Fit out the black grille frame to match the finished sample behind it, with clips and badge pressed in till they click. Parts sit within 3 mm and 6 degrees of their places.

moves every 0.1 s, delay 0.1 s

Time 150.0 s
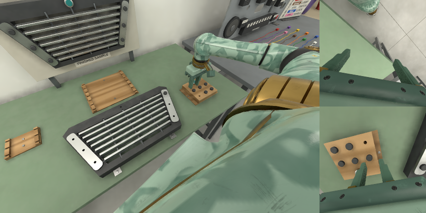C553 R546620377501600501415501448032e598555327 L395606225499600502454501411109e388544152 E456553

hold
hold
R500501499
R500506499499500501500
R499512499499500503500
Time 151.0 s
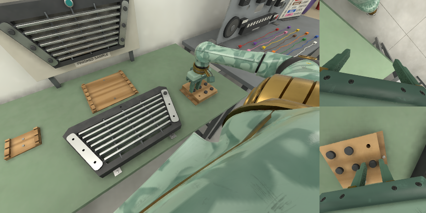C553 R547628377500600500415500448032e597560326 L395606225499600502454501411109e388544152 E456553

hold
hold
R500500499500500500468
hold
hold
hold
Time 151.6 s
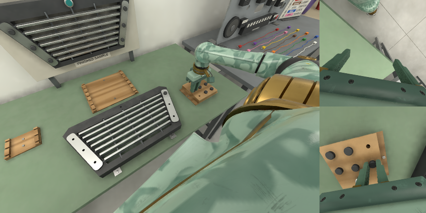C553 R547629377500600500415500448018e597560326 L395606225499600502454501411109e388544152 E456553

R500495500
R500487500
R500479500
R500472500e505486500
R492473493
R478478482
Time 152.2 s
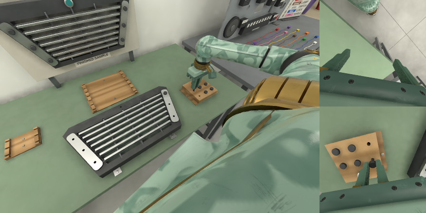C553 R547619377500600500415500448018e599554327 L395606225499600502454501411109e388544152 E456553

R468485475
R467493474e490483513
R469498476499500501500e489509508
R465499474e485533505
R460500471
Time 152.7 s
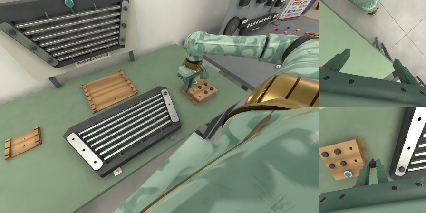C553 R533614366501600500415501448018e596549332 L395606225499600502454501411109e388544152 E456553

R461501472
R467504476
R474506481501500499500
R481507485502500498500
R489505491
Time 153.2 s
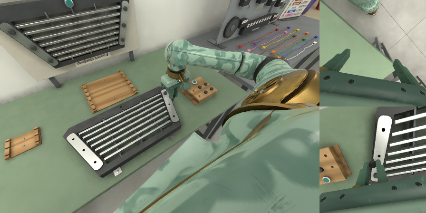C553 R515616353501600500415501448018e584566335 L395606225499600502454501411109e388544152 E456553

hold
hold
hold
R500499500
hold
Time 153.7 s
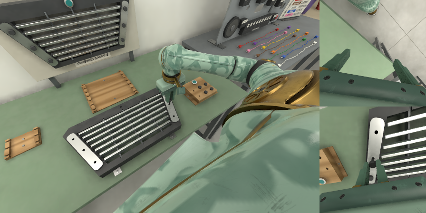C553 R512617351502600501415503448018e581568336 L395606225499600502454501411109e388544152 E456553

R500502500499500501500
R501504499498500502500
R501505499
R500505500
R500506500
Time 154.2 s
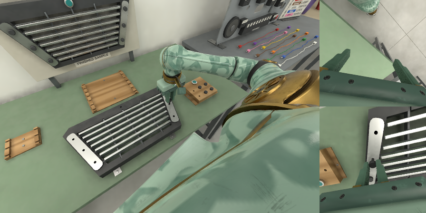C553 R512619351501600500415500448018e582569335 L395606225499600502454501411109e388544152 E456553

R500505500
R500505499
R500506499e500507497
R500506500
R500506500
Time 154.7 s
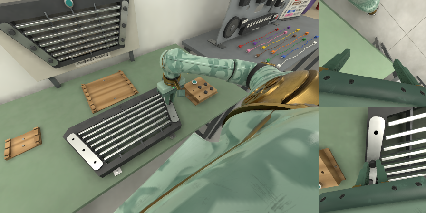C553 R512622351501600500415501448018e582571334 L395606225499600502454501411109e388544152 E456553

R500505500
R500505499
R500504499
R500504499
R500504499
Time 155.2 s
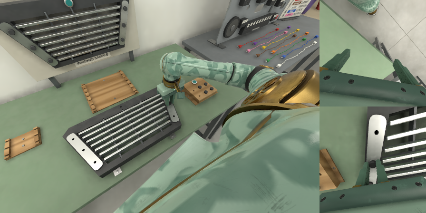C553 R512624351501600500415501448018e582572333 L395606225499600502454501411109e388544152 E456553

R500505499
R500506499
R500507499
R500509499
R500509499
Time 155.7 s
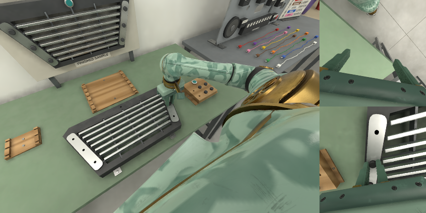C553 R512625351501600500415501448018e582573333 L395606225499600502454501411109e388544152 E456553

R500500500
hold
hold
hold
hold
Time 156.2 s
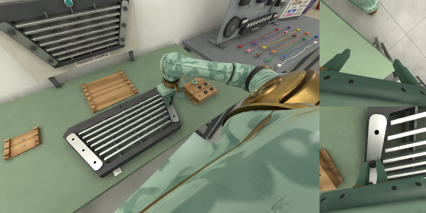C553 R512625351501600500415500448018e582572333 L395606225499600502454501411109e388544152 E456553

hold
R499499499
R499498499
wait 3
R500499499
hold
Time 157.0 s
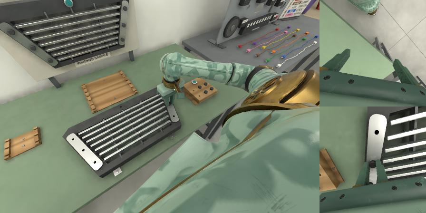C553 R512625351501600500415501448018e582572333 L395606225499600502454501411109e388544152 E456553

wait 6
R500499500500500500510
R500499500500500500506
hold
hold
R501498500
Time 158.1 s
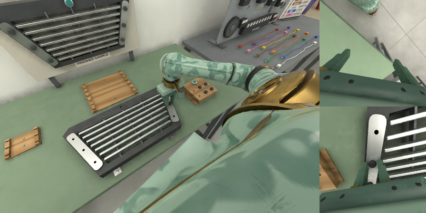C553 R512625351501600500415501448024e582572333 L395606225499600502454501411109e388544152 E456553

R500491499
R503485501
R516483507
R530486513
R541492518e532460493
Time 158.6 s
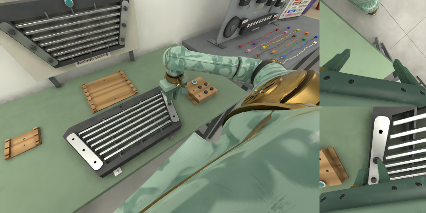C553 R518618354501600500415501448024e588564333 L395606225499600502454501411109e388544152 E456553

R545497520499500500508e531445493
R542500518e519418501
R537499517e500406506
R539498518e493420501
R543498520e496447494
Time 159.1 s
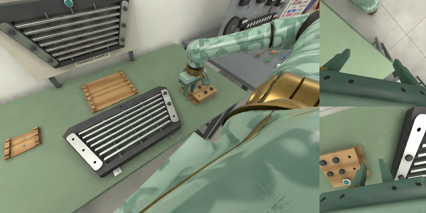C553 R537618363501600500415501448032e595534333 L395606225499600502454501411109e388544152 E456553

R547499522
R547503521
R540506518501500499500
R529509513502500498500
R518509508502500498500
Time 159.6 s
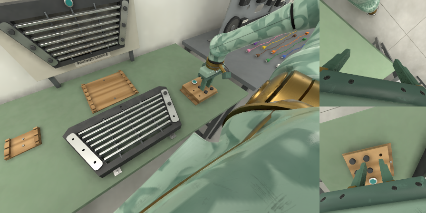C553 R559619373501600501415501448032e595517330 L395606225499600502454501411109e388544152 E456553

hold
hold
R500500499
hold
R500500500e502502499
Re506508497
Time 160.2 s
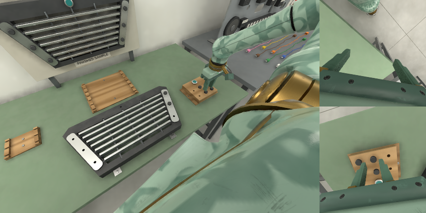C553 R563621374502600502415503448032e595518330 L395606225499600502454501411109e388544152 E456553

Re510514495
R500499500e510513494
Re508512495
Re507513496
R500500500e506510496
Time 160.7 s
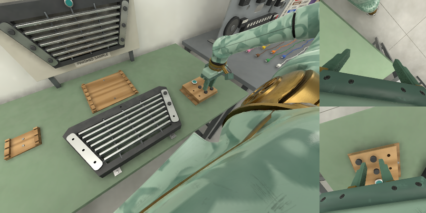C553 R563620374502600502415503448032e600525327 L395606225499600502454501411109e388544152 E456553

Re505511497
hold
hold
hold
hold
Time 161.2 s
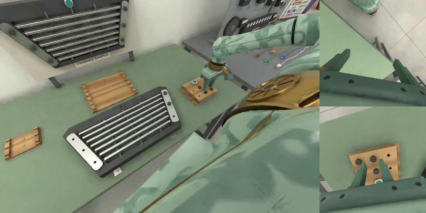C553 R563621374502600502415503448032e601528326 L395606225499600502454501411109e388544152 E456553

R500505500500500501500
R500512499499500502500
R500516498
R500515499
R500510499
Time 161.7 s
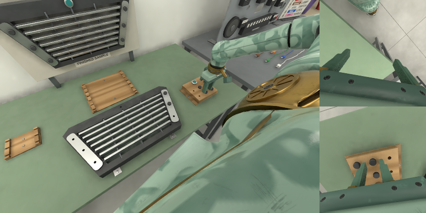C553 R562626374500600501415501448032e601530327 L395606225499600502454501411109e388544152 E456553

hold
R500501500
hold
R500500500500500500468
hold
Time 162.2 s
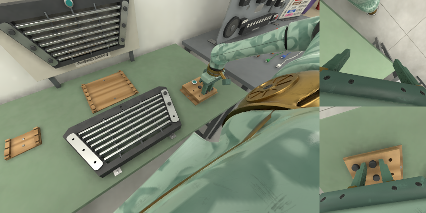C553 R563628374501600501415501448032e600531328 L395606225499600502454501411109e388544152 E456553

hold
hold
R500495500
R500487500
R500479500
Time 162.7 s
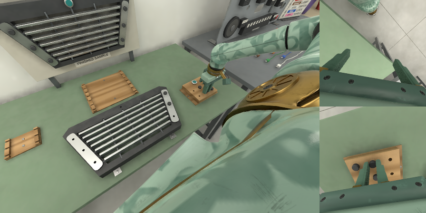C553 R563627374501600501415501448018e600531327 L395606225499600502454501411109e388544152 E456553

R500473499
R491472492
R477477479499500500500
R464485468e501500499
R458493463
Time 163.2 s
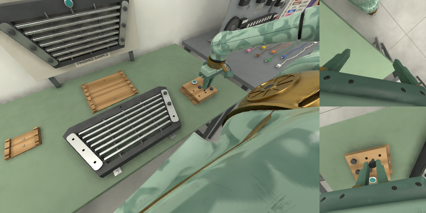C553 R556614368501600501415501448018e602524324 L395606225499600502454501411109e388544152 E456553

R456498462
R457501461
R457501461
R456500461
R458501464
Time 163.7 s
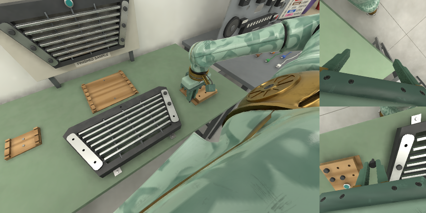C553 R533614349501600501415501448018e599532329 L395606225499600502454501411109e388544152 E456553

R464503469
R471505474500500500500
R477507479501500499500
R485506487501500498500
R493503494
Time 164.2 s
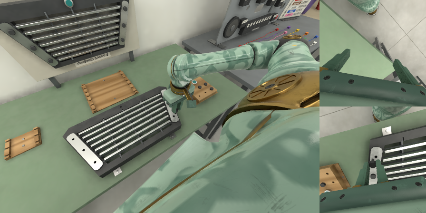C553 R517616335502600501415502448018e589551337 L395606225499600502454501411109e388544152 E456553

hold
hold
hold
R500501500500500501500
R500504499499500502500
R501505499499500502500
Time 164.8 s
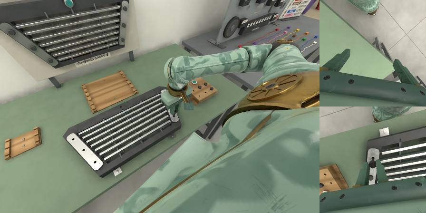C553 R516617334502600501415503448018e587554337 L395606225499600502454501411109e388544152 E456553

R501505500
R500505500500500501500
R500506500
R501506499
R501506499
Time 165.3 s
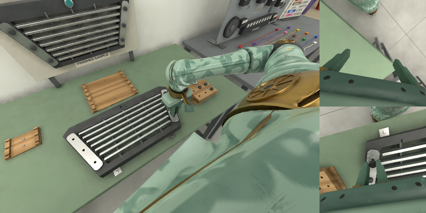C553 R516620334500600501415501448018e588554337 L395606225499600502454501411109e388544152 E456553

R500505500
R500506500
R500505499
R500505499
R500504499
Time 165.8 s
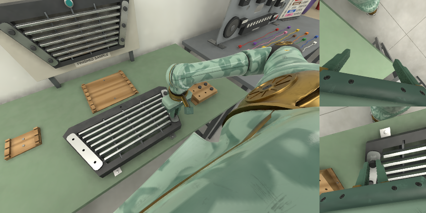C553 R516623334500600501415501448018e587556336 L395606225499600502454501411109e388544152 E456553

R500504500
R500504500
R500505500
R500506500
R500507500
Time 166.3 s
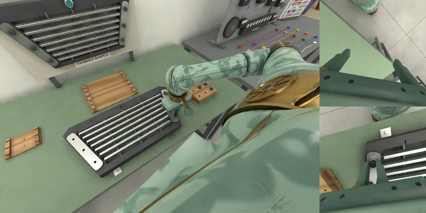C553 R516625334500600501415501448018e587556337 L395606225499600502454501411109e388544152 E456553

R500508499
R500500500
hold
hold
hold
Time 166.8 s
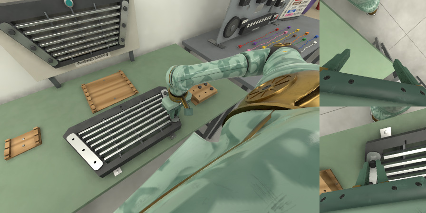C553 R516625334500600500415501448018e587556336 L395606225499600501454501411109e388544152 E456553

hold
hold
R500499499
R500498499
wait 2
R500499499
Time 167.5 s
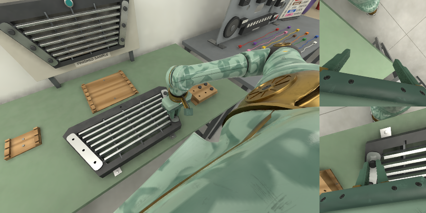C553 R516625334500600501415501448018e587556336 L395606225499600502454501411109e388544152 E456553

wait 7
R500499500500500500510
R500499500500500500506
hold
R501495500
R501488500
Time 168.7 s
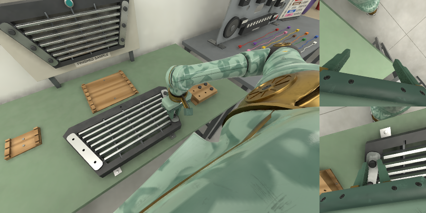C553 R516625334500600501415501448024e587556336 L395606225499600502454501411109e388544152 E456553

R506483507
R514484518
R523489529
R529495535500500500508
R532499539
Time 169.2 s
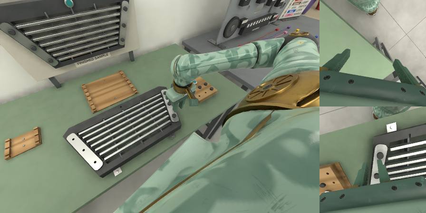C553 R522618341500600501415501448024e592547335 L395606225499600502454501411109e388544152 E456553

R532500540
R532500540
R532499540
R532499540
R532499539
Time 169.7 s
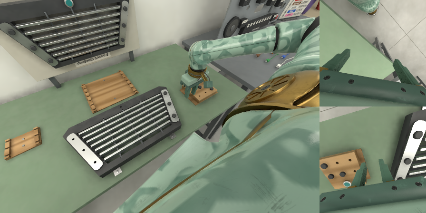C553 R538618361500600501415500448032e598534330 L395606225499600502454501411109e388544152 E456553

R531501538
R530504537
R525507530501500499500
R519510523501500497500
R511508513502500497500
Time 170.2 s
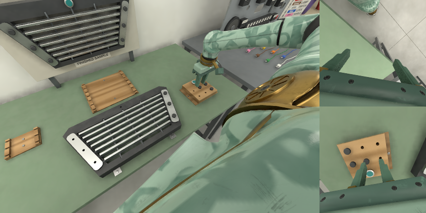C553 R554619380500600501415500448032e598534330 L395606225499600502454501411109e388544152 E456553

R504504505
hold
hold
R500501500
R500506500499500501500
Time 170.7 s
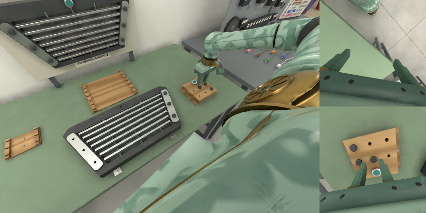C553 R557621383502600502415503448032e597536331 L395606225499600502454501411109e388544152 E456553

R499512499498500502500
R499516499
R499515500
R499510499
R500504499
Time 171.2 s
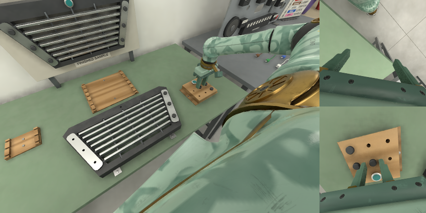C553 R556627383501600500415501448032e596539332 L395606225499600502454501411109e388544152 E456553

hold
hold
R500499500500500501468
hold
hold
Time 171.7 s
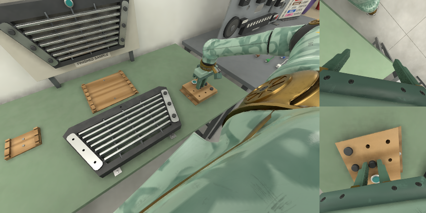C553 R556628383500600501415500448018e596540332 L395606225499600502454501411109e388544152 E456553

hold
R500498500
R500492500
R500483500
R500475500
R497472498
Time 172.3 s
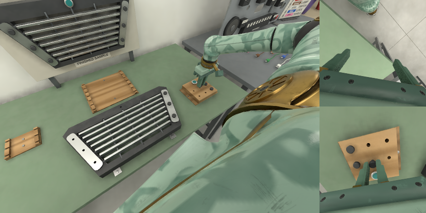C553 R556623383500600501415500448018e597538331 L395606225499600502454501411109e388544152 E456553

R483475490
R467481481
R456489476
R452496474
R450500473
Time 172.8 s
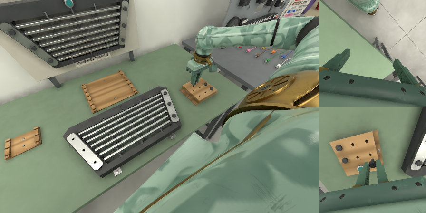C553 R542614376500600501415500448018e597536331 L395606225499600502454501411109e388544152 E456553

R451500473
R451500473e476532514
R451499473
R451499473
R451500473
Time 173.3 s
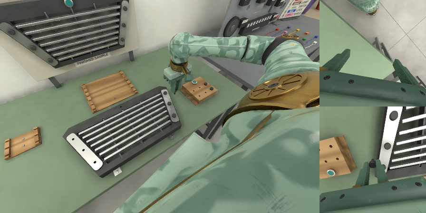C553 R516614362500600500415500448018e587552338 L395606225499600501454501411109e388544152 E456553

R451501473
R451500473
R452500473
R452500473
R451500473
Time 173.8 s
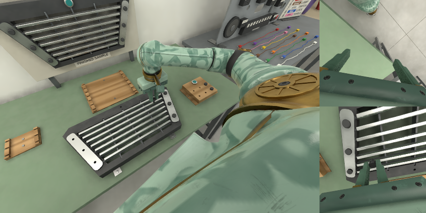C553 R491614348500600500415500448018e565565344 L395606225499600501454501411109e388544152 E456553

R451499473
R451499473e448509499
R451499473e448508495
R451500473e447506492
R451500473e448503489
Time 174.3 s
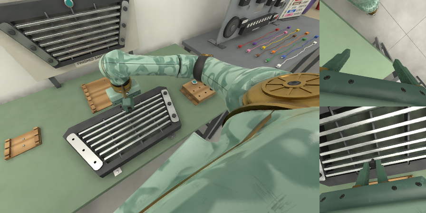C553 R465614334501600500415501448018e538570345 L395606225499600502454501411109e388544152 E456553

R451500473e449502486
R451499473e450501482
R451500473e451500479
R451500473e452499475
R451500474e453498471
